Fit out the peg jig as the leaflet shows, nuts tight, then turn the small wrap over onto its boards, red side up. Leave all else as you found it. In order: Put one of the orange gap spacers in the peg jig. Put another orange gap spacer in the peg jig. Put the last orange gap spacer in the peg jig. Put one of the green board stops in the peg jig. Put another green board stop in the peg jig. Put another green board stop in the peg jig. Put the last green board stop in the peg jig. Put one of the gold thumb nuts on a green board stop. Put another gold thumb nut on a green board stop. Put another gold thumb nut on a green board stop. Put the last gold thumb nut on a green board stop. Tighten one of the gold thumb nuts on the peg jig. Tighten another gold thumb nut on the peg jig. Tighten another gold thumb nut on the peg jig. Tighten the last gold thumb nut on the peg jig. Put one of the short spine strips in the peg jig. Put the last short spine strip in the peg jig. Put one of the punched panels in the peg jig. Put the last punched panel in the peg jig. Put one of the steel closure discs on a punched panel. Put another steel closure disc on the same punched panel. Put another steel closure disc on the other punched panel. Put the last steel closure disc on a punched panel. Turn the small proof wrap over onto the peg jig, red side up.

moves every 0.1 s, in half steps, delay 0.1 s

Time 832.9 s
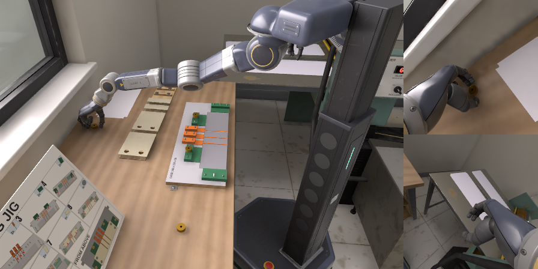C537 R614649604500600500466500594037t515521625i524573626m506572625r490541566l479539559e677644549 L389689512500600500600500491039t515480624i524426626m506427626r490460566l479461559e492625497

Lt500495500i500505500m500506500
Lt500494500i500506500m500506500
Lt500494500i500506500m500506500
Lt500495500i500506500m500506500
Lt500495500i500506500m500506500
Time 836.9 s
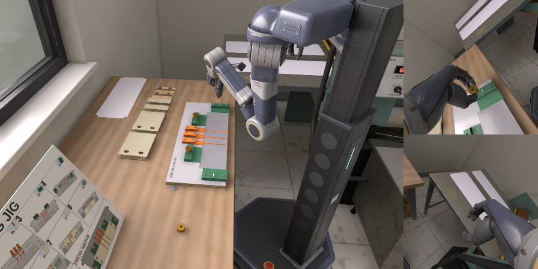C537 R614649604500600500466500594037t515521625i524573626m506572625r490541566l479539559e677644549 L521670547500600499491499400016t515469624i524437626m506439625r490458556l478458551e556662475

L510504499
L508506499
L506508500
L502506498
L500502498
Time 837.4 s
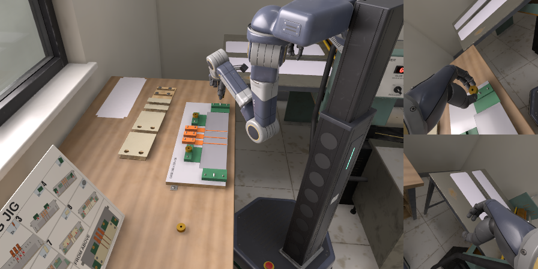C537 R614649604500600500466500594037t515521625i524573626m506572625r490541566l479539559e677644549 L523672548500600499490499400016t514469624i524437625m506439625r490457556l478458551e556663472

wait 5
L498498496
hold
hold
L500500498
hold
L500506498
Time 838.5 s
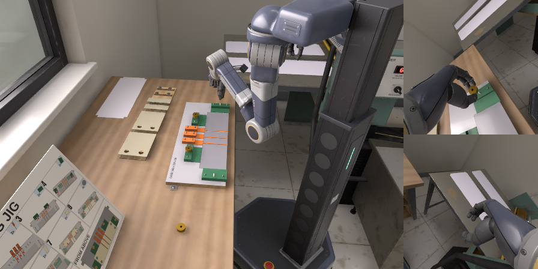C537 R614649604500600500466500594037t515521625i524573626m506572625r490541566l479539559e677644549 L523672548500600500491500400016t514469624i524437625m506439625r490457556l478458551e556663471

L498520498
L498528498
L500524498
L500518498
L500514498
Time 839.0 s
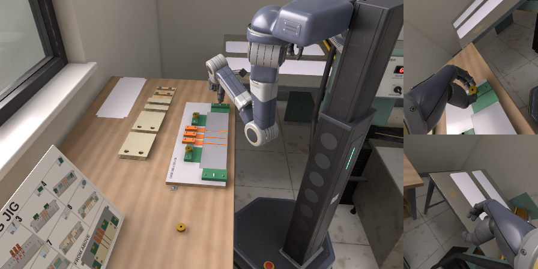C537 R614649604500600500466500594037t515521625i524573626m506572625r490541566l479539559e677644549 L522677548500600499491499400016t514469624i524437625m506439625r490457556l478458551e554663467

L500510498
hold
hold
hold
Lt501489497i499507498m500505498
Lt500499500i500501500m500501500
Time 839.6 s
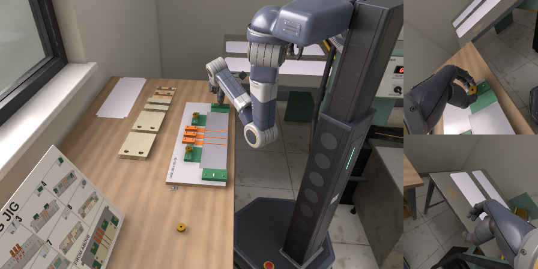C537 R614649604500600500466500594037t515521625i524573626m506572625r490541566l479539559e677644549 L522680548500600500491500400016t514469624i524437625m506439625r490457556l478458551e553663465

Lt500501500i500498500m500498500
Lt500502500i500497500m500497500
Lt500503500i500496500m500496500
Lt500507500i500492500m500491500r500501502l500501501
Lt501507500i500494500r500503503l501503503
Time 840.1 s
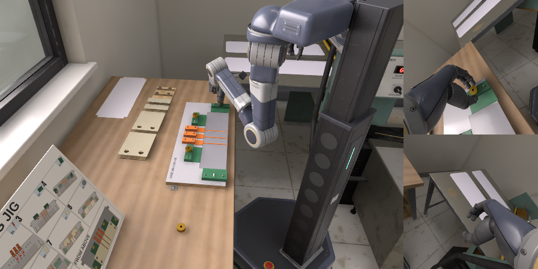C537 R614649604500600500466500594037t515521625i524573626m506572625r490541566l479539559e677644549 L522680548500600500491500400024t514473625i524433625m506435625r490457556l478458551e553663465

Lt501505500r500502506l500501504
Lr500501504l501501503
Ll501501506
L500494496r500500502
L500482496r500500502
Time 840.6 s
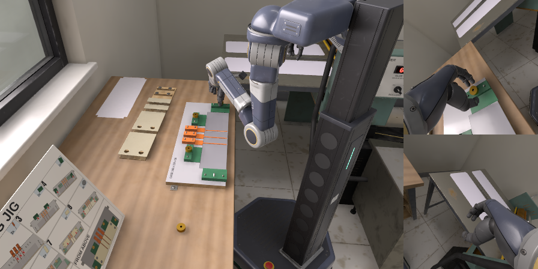C537 R614649604500600500466500594037t515521625i524573626m506572625r490541566l479539559e677644549 L522680548500600500491500400036t515479625i524428625m506428625r490459562l479461557e553663465

L500470498r500500502
L500460498m501500500r500500502
L500460498r500500502
L500470498r500500502
L500482498e512496523
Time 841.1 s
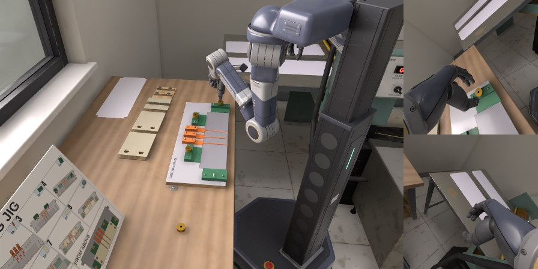C537 R614649604500600500466500594037t515521625i524573626m506572625r490541566l479539559e677644549 L522671548500600500491500400036t515479625i524428625m507428625r490460565l479461559e556663472

hold
hold
hold
B500500502
L500498498 B500499508
B501498517
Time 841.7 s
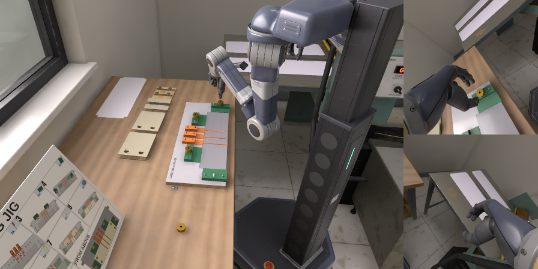C537 R614649604500600500466500594037t515521625i524573626m506572625r490541566l479539559e677644549 L522669548500600500491500400036t515479625i524428625m507428625r490460566l479461559e557662475

B501497527
B501497536
B502496544
B502495551
B502495557
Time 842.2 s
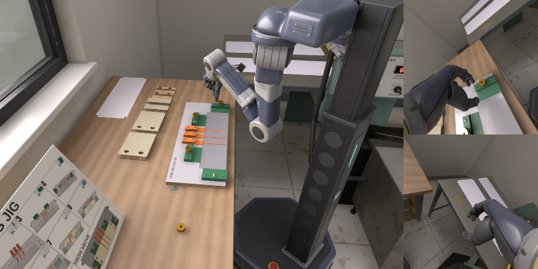C537 R598649606500600500454500589037t515521625i524573626m506572625r490541566l479539559e667644562 L515669538500600500504500400036t515479625i524428625m507428625r490460566l479461559e560662470

B503494563
B503494569
B503493573
B503493576
B503493578
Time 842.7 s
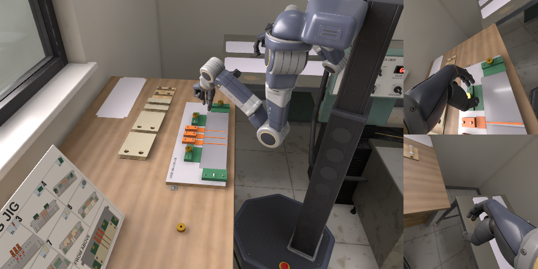C537 R571649605500600500434501576037t515521625i524573626m506572625r490541566l479539559e650644577 L506669519501600500527500404036t515479625i524428625m507428625r490460566l479461559e565662465

B503493579
B504493578
B504493577
B503493575
B503493572
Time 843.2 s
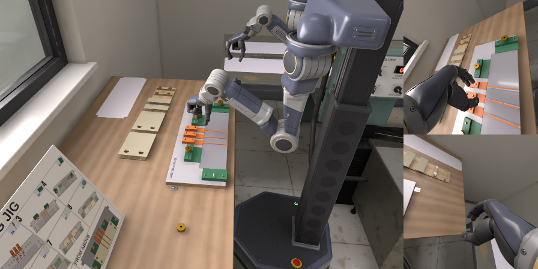C537 R538649594501600500415501552037t515521625i524573626m506572625r490541566l479539559e622644591 L502669493501600500555500416036t515479625i524428625m507428625r490460566l479461559e574662458

B503494567
B502494562
B502495556
B502496549
B502496541
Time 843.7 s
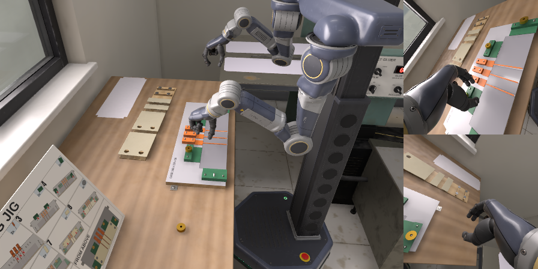C537 R514649578501600500404501529037t515521625i524573626m506572625r490541566l479539559e595644596 L504669471501600500574500433036t515479625i524428625m507428625r490460566l479461559e583662455

B501497533
B501498525
B501498516
hold
hold
